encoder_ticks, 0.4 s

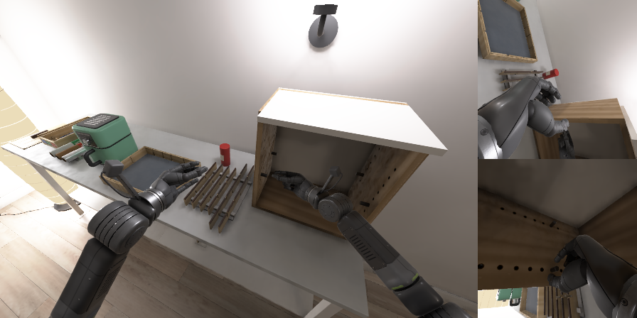R joints 21 37 -27 100 51 -25 102, 565 -146 183, 40 91 0, 83 -37 -42, 15, tips 15 25 124, 16 67 125, 6 44 74, -10 40 66, -21 39 59. L joints 14 26 -16 141 17 -68 130, 445 112 320, 57 -82 0, -74 -52 42, 44, tips 15 -17 124, 21 -76 126, 4 -76 125, -13 -77 122, -28 -79 109. Torso joints 374. Base. Head 0 38. Camera 78 0 641, 79 0 -62, 0 -100 0
2285,2466,1739,3182,2625,1759,3203,15,15,25,124,16,67,125,6,44,74,-10,40,66,-21,39,59,2207,2347,1867,3653,2238,1278,3529,44,15,-17,124,21,-76,126,4,-76,125,-13,-77,122,-28,-79,109,374,0,0,2048,2048,2481

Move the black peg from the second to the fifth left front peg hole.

2304,2426,1704,3107,2635,1801,3159,15,15,26,125,15,69,126,6,44,75,-10,40,66,-21,39,60,2207,2347,1867,3653,2239,1278,3529,44,15,-17,124,21,-76,126,4,-76,126,-13,-77,122,-28,-79,109,374,0,0,2048,2048,2480
